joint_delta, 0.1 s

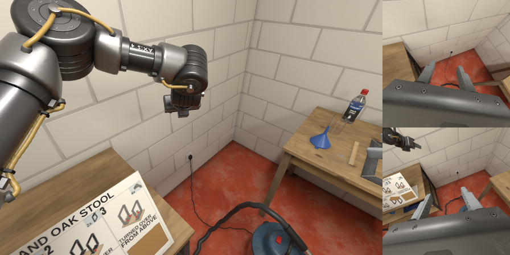R joints 134 80 -108 130 -49 12 -72, 484 -319 469, 58 58 -57, 71 -70 0, 70. L joints 117 7 -121 88 -73 -19 11, 701 163 371, 68 27 -68, 37 -93 0, 52. Torso joints 867. Base. Camera 139 15 727, 78 14 -60, 18 -98 0

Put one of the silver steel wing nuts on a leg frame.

R498497499497502499499500 L499501499498502500497500 B500500550
